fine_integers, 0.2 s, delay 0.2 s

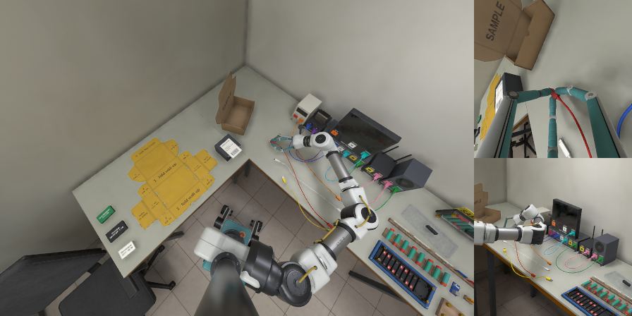R 678 7 48, 3 76 -65, -3 -65 -76, 9, tips 0 -10 199, 10 6 200, -10 5 200. Base. Camera 163 16 931, 34 16 -93, 42 -91 -1
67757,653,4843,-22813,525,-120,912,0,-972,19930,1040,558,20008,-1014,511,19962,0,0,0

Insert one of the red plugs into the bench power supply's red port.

71585,1667,5269,-24110,3963,-380,0,0,-990,19937,232,434,19795,-101,400,19740,-7,0,-1
